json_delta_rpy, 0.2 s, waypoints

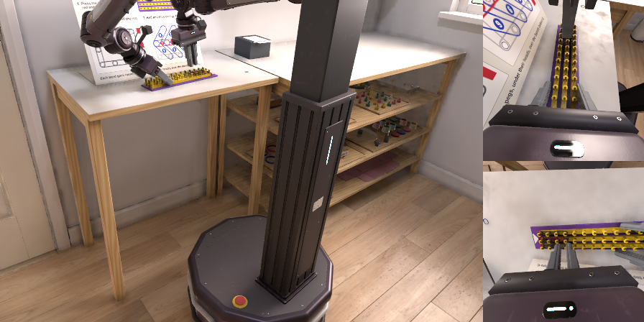R 435 -35 858, 0 -16 -99, 0 99 -16, 10. L 434 87 820, 0 -74 -68, -100 0 0, 50. Base. Camera -565 760 1216, 58 -63 -51, -71 -70 7

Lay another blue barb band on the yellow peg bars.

{"right": {"position": {"x": 0.9, "y": -0.5, "z": -7.7}, "rotation": {"roll": -4.7, "pitch": 0.0, "yaw": -0.1}, "grip": 0.11}, "left": {"position": {"x": -4.3, "y": 1.7, "z": -12.4}, "rotation": {"roll": 1.5, "pitch": 0.1, "yaw": 0.1}}}
